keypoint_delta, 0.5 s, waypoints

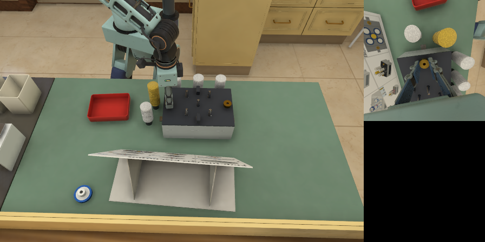R -50 731 583, 0 100 -1, -10 1 100, 27. Camera 858, 0 83 56, 100 0 0

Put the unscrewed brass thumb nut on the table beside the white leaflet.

R498497501525500530472499470
